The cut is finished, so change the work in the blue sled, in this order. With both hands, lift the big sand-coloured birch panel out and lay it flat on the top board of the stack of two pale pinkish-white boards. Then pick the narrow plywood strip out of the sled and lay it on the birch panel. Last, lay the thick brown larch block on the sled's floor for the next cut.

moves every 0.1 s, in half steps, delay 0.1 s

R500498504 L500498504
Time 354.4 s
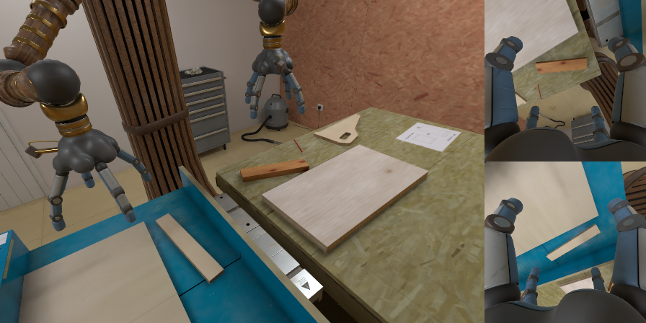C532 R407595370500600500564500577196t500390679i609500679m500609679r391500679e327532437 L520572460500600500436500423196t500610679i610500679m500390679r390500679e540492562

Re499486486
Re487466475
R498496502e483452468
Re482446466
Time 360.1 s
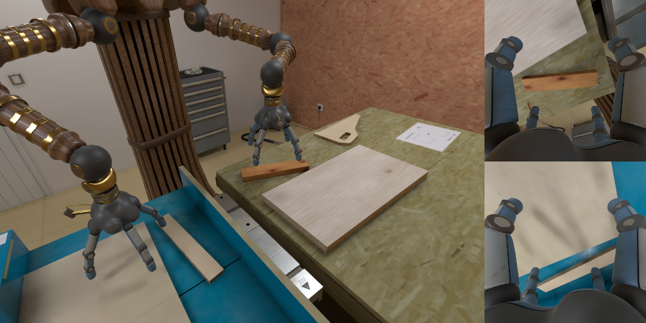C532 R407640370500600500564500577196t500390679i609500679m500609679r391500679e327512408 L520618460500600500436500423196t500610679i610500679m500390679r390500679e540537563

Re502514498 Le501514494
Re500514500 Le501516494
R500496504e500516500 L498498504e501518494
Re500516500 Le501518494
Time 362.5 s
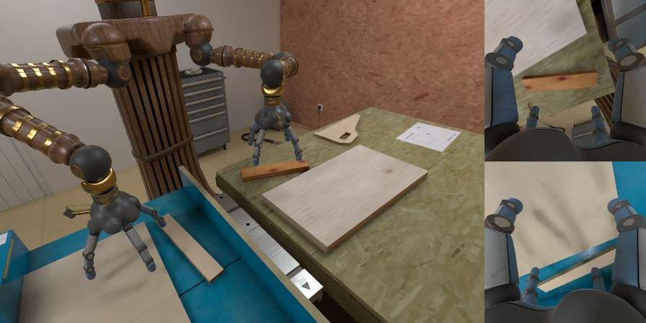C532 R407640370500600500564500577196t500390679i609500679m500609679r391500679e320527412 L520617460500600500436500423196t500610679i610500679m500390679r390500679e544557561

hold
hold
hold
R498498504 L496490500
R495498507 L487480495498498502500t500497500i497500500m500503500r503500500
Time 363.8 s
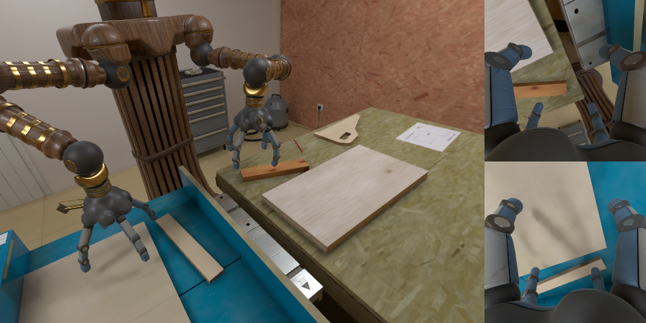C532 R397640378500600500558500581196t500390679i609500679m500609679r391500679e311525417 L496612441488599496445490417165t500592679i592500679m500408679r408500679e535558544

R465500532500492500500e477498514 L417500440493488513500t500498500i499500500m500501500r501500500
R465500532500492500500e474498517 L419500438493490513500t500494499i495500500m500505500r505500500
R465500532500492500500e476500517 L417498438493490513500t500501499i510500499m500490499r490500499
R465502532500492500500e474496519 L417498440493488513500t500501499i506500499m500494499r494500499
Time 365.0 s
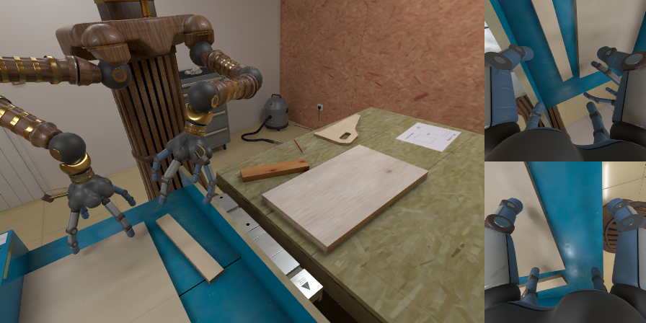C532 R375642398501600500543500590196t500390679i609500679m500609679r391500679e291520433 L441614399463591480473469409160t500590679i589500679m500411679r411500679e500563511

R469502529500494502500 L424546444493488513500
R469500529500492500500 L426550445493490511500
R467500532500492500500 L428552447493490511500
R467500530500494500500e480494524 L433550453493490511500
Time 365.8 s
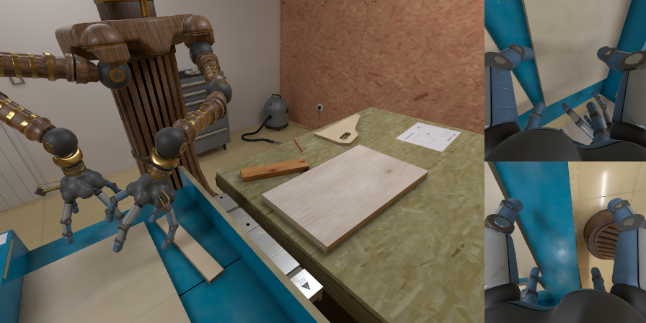C532 R362643409500600499534500594196t500390679i609500679m500609679r391500679e281516444 L412633376453583470490462408160t500590679i589500679m500411679r411500679e469571500

R498498504500498500500 L502500502
R498498502
L498498504
hold
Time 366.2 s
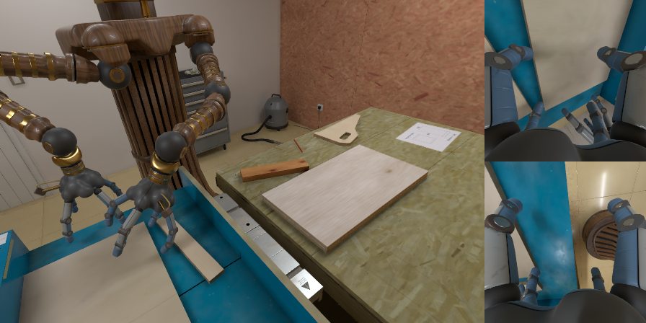C532 R361643410500600500532500595196t500390679i609500679m500609679r391500679e280516445 L412635376453583469491461408160t500590679i589500679m500411679r411500679e468571500

hold
hold
R500498504 L501496506
R501496506 L501494508
L501494508
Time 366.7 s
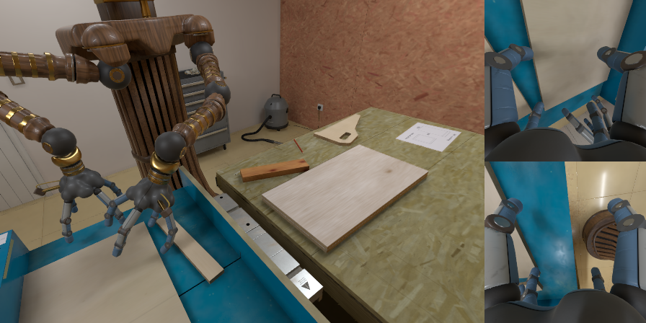C532 R361643410500600500532500595196t500390679i609500679m500609679r391500679e280516445 L411635376453583469491461408160t500590679i589500679m500411679r411500679e469572500

hold
hold
R500500502 L498498504
R500504502 L498502502
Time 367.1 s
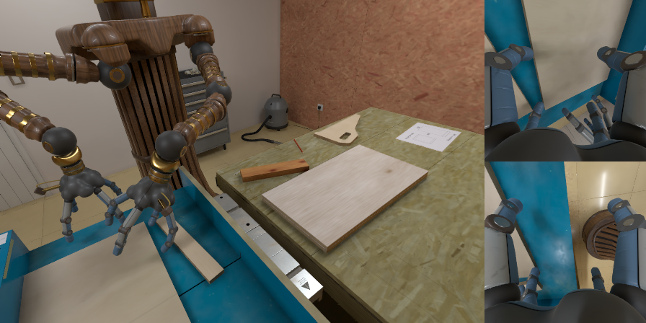C532 R361643410500600500532500595196t500390679i609500679m500609679r391500679e280516445 L412634376453583469491461408160t500590679i589500679m500411679r411500679e470572500

R500510500 L498508502
R500522500 L498522502
R500532502 L500532502
R500530502 L500528504
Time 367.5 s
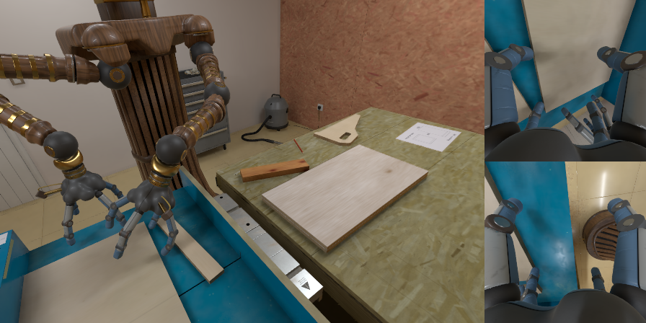C532 R361647410500600500532500595196t500390679i609500679m500609679r391500679e280518444 L411638376453583469491461408160t500590679i589500679m500411679r411500679e468572500

R502520502 L503520506
R510508497 L507508509
R519500494 L514502517
R534498494 L527502523
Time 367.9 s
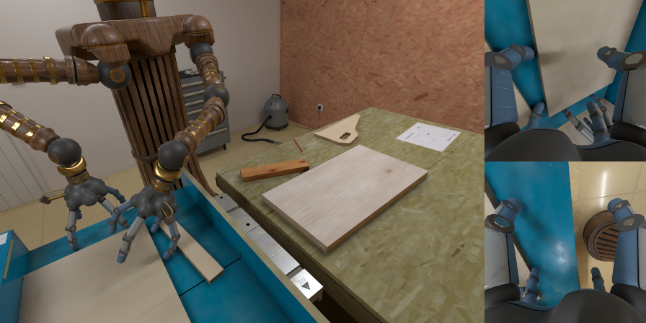C532 R362651409500600500532500595196t500390679i609500679m500609679r392501680e281523442 L412642376454583469491461409159t500590679i589501679m499411679r411500679e467574500

R548498495 L539500528i502499500m501498500
R554500496r491498497e538512458 L539500528i502498500
R550502495r485498495 L533500525i502498500m502498500
R534502496r481497494 L520502516m502498500
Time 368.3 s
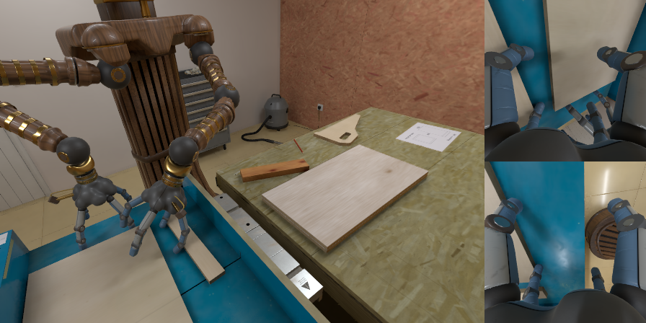C532 R371650408501600500532500595196t500390679i609500679m500609679r403502683e286524436 L419642381454583469491460409159t500590679i589501679m499411679r411500679e477577504

R518502498500502502500r478497493 L509502509i502498500
R504502504r478496492 Lm503497500
R499500506r478495491 Li503498499m503497499
Rr481495491 L502502504
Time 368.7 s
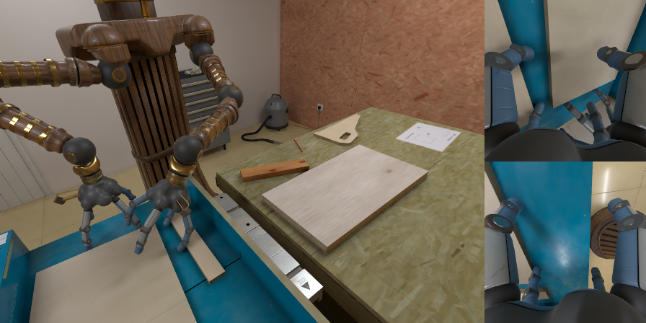C532 R374651408501600500532500595196t500390679i609500679m500609679r394502680e289526433 L421642382454583469491461409159t500590679i589501679m499411679r411500679e481578506

Rr484496492 Li503498499
Li504498500
Rr489496495 Lm503497500
Rr491496496
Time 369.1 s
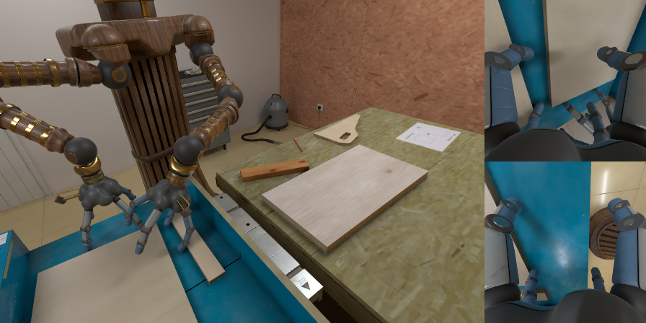C532 R374651408500600500532500595196t500390679i609500679m500609679r384501676e289525433 L421642382454583469491461408160t500590679i589500679m500410679r411500679e481578506

Rr494496497 Li505497500
Rr496496499
Rt500501500r498496499
R496496498r500496500 Li505498499
R487496493502500500500r501496500 Le488508499
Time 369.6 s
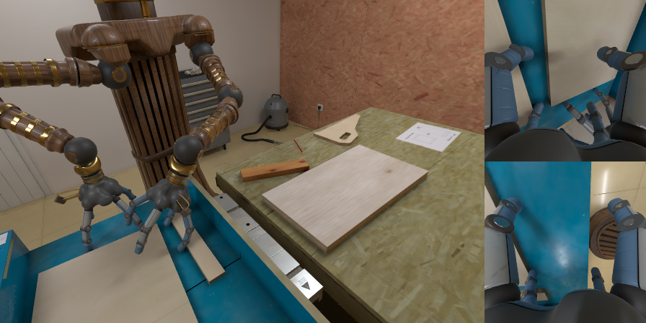C532 R374651408500600500532500595196t500390679i609500679m500609679r383500676e289525433 L421641382454583469491461409160t500590679i589500679m501410679r411500679e481578506

R468492481506498499500r502497501
R447490469508496497500r503498501 Lm501498500
R425486458510494497500r504500501
R412484449512492497500r504502502e473496531
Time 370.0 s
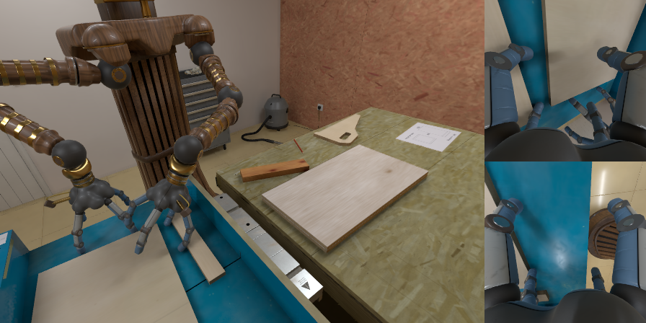C532 R368650404501600504530496595196t500391679i609500679m500609679r385496677e286524437 L421642382454583469491461408160t500590679i590500679m501410679r411500679e480579506

R410484445514492497500r503503501
R414486447514492499500r502503501
R427488457510492499500
R444490468508494499500e496508502
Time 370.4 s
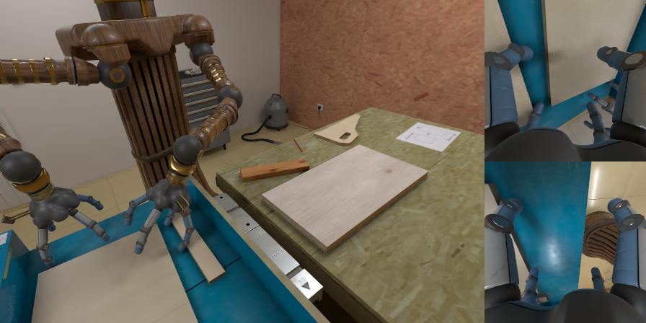C532 R348647393503599514523485596196t500391679i609500679m500609679r389499678e279525443 L421642382454583469490461408160t500590679i590500679m501410679r411500679e480579506

R470494479504496500500
R492496485
R514500476496500498500 Lm500497500
R528504461491500495500 Li503498500
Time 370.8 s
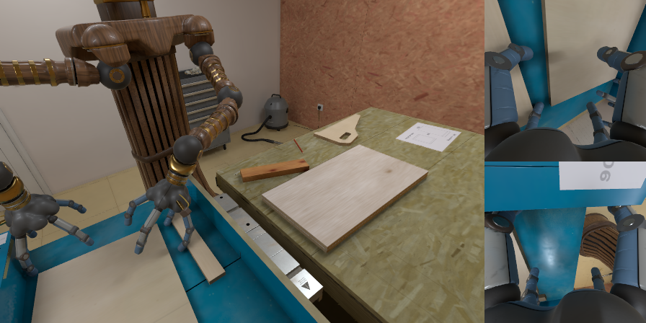C532 R341646387503598518520481596196t500391679i609500679m500609679r390500679e279526444 L421642382454583469490461408160t500590679i590500679m501410679r411500679e480579506

R542508441487500493500e525526465
R553508426487500493500e535528454 L500502504
R560506417489500493500e545532447
R564504417489500495500
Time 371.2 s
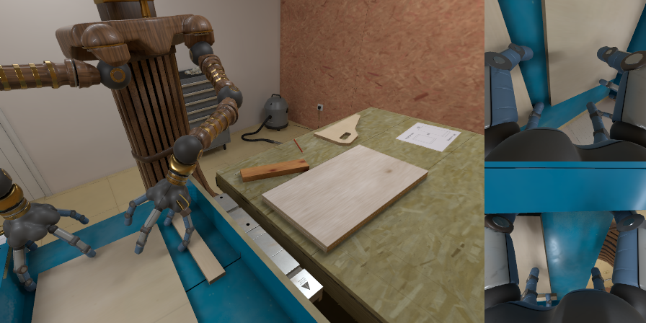C532 R349647374508599512519487597196t500391679i609500679m500609679r390500679e283530437 L421641382454583469490461408160t500590679i590500679m500410679r411500679e480579506

R564502417
R562500417e570534438
R556498424e571526444
R548496437e562524455
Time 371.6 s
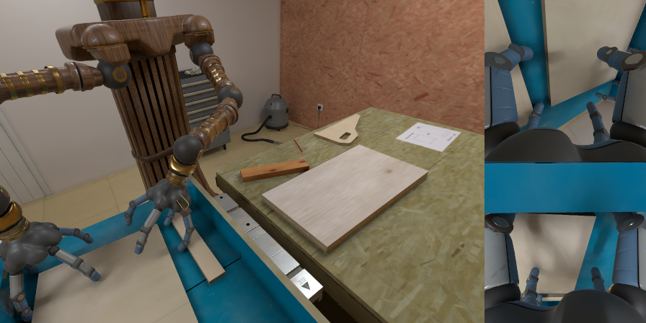C532 R362648355510599508519490598196t500390678i609500679m500609679r390500679e296537425 L421641382454583469490461408160t500590679i590500679m500410679r411500679e481579506

R534496460498498498500t500501501e545518469 L498502502m501498499
R522496482e524518483 L494504499
R523496504501498494500e513518491 L484504486
R526496515505498489500t500503501 L473506471
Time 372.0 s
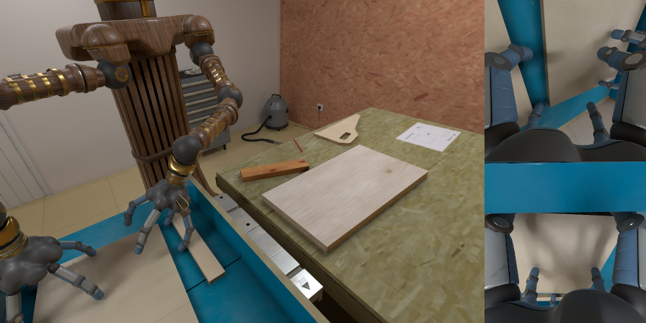C532 R370648344510599507520491598196t500388678i609500679m500609679r390500679e305540419 L421641382454584469491461408162t500590679i590499679m500409678r411500679e480578505

R528496519505496489500t500505502 L468508467i502500499m500501500
R528496519505494491500t500508503 L471510471
R526498519t500511505 L474510483i501501500m498510503
R520498522501492494500t500516506i496505502 L478510498i499504502m496516505
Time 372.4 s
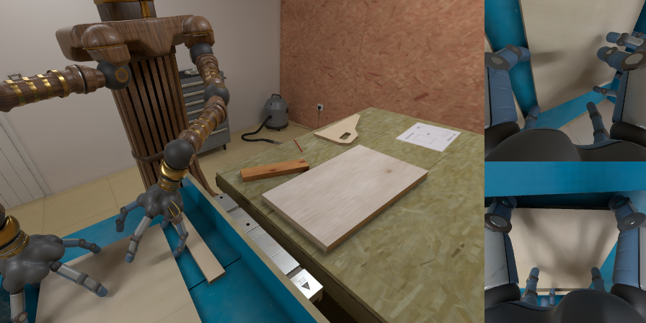C532 R373648346515598510522487597196t500380675i613496677m500609679r390500679e304542419 L417641376455585471489463408173t500590679i592495677m503397675r411500679e466573499

R509498533t500519507i494506502 L473510513m495520506
R499498548t500523508i493506503 L463510528i496505502m494523506
R487498566t500526509i492507503e464496524 L450510545i494506502m493523506
R478498579t500529510i492508503e457492531 L440510559i491505502m492522505
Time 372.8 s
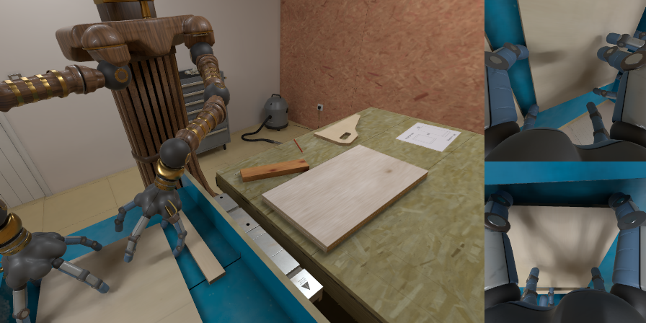C532 R372648349515598510521487597196t500377673i613494677m500609679r390500679e301541421 L416642378457586473488465407169t500590679i597498678m508402676r411500679e469574500

R470500584t500532511i492509503e448498540 L432510563i490505502m491524505
R469500584t500534511i492510503e452498539 L430510562i488505503m489525505
R472500581t500535510i491511503e454496541 L432510559i487506503m488527505
R478500583t500536510i491511503e460498538 L440510557i485506503m487529505
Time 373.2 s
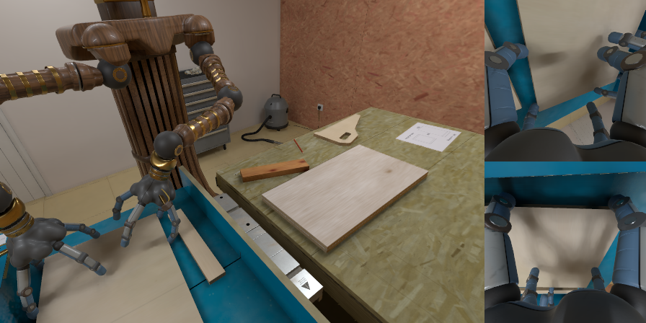C532 R363647362516598509521488597196t500381675i612496678m500609679r390500679e290537430 L407642392458586473488465407169t500590679i597498678m508402676r411500679e481579506

R480500582t500536510i491510504e462500538 L438510557i484506502m486530505
R479500587506492495500t500537509i490510504e460500542 L436510557i483507502m485532505
R477500587t500538509e460498544 L434508557i482506502m484533504
R477500587t500539509i489509503e477464535 L432508557i482507502m483534504
